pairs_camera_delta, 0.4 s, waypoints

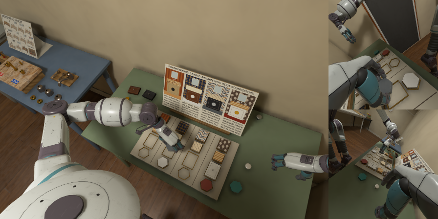R 527 264 872, 13 53 84, -83 -41 39, 70, tips 22 12 153, 34 103 155, 9 103 154. L 38 197 1116, 13 51 85, -82 -43 39, 48, tips 21 -23 153, 33 -91 155, 9 -91 155. Base. Camera 1143, -13 -52 -84

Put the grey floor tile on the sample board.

R: position x=+0 y=+1 z=+0 grip=+1 thumb thumb_x=+0 thumb_y=+0 thumb_z=+0 index index_x=+0 index_y=+1 index_z=+0 middle middle_x=+0 middle_y=+0 middle_z=+0 | L: position x=+48 y=+93 z=-59 rotation rx=+2.2 ry=+10.3 rz=+17.0 grip=-15 thumb thumb_x=+2 thumb_y=-28 thumb_z=-6 index index_x=-1 index_y=+14 index_z=-3 middle middle_x=-1 middle_y=+15 middle_z=-4 | base forward=+0 left=+0 turn_left=+0.0
